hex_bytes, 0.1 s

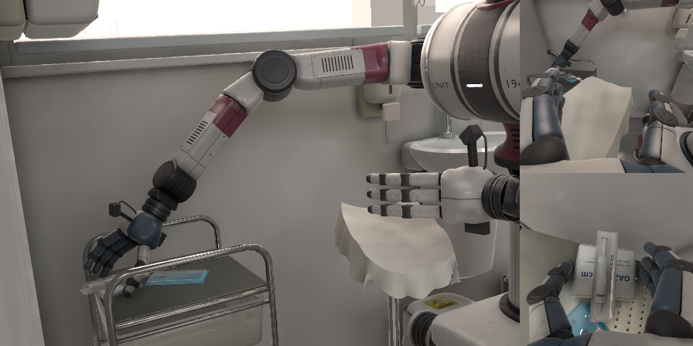R -330 382 1039, -56 73 -39, -68 -14 72, 106, tips 0 -63 145, 23 61 147, 0 61 147, -23 61 147. L 225 193 819, -50 7 86, 87 6 50, 126, tips 0 76 145, 23 -74 147, 0 -74 147, -23 -74 147. Camera 1092, -1 18 98, 100 8 0

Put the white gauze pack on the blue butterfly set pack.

7F67FF8098008008003BE800800800800800800800800800800800800800800800800800800000800800800800800800800800800800800800
